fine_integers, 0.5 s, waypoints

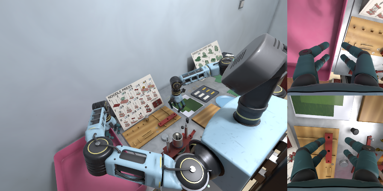R 495 -144 117, -1 -1 -100, -100 -7 1, 46, tips 18 -31 131, 19 31 131, -19 31 131, -19 -31 131. L 564 329 175, 0 0 -100, 18 -98 0, 28, tips 18 22 131, 19 -22 131, -19 -23 131, -19 23 131. Base. Camera -33 374 832, 71 -36 -61, -56 -81 -17
49491,-14374,11668,22914,-21293,-54,4632,1841,-3129,13098,1857,3122,13109,-1857,3088,13109,-1857,-3117,13083,56441,32937,17515,31289,2772,61,2831,1829,2240,13083,1857,-2211,13104,-1857,-2264,13080,-1857,2252,13095,0,0,0

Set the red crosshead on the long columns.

51999,-6536,6370,22133,-22245,78,4662,1818,-3170,13047,1857,3158,13115,-1857,3083,13116,-1857,-3086,13080,56458,33000,17485,31285,2772,50,2850,1826,2193,13079,1857,-2197,13088,-1857,-2239,13077,-1857,2302,13088,11,-12,-1
